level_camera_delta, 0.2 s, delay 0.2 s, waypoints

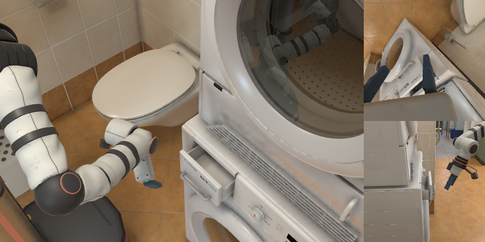R -116 939 661, 22 90 38, -25 -33 91, 96. Camera 1776, -2 77 64, 100 2 0

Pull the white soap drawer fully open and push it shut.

R522527485541537490500
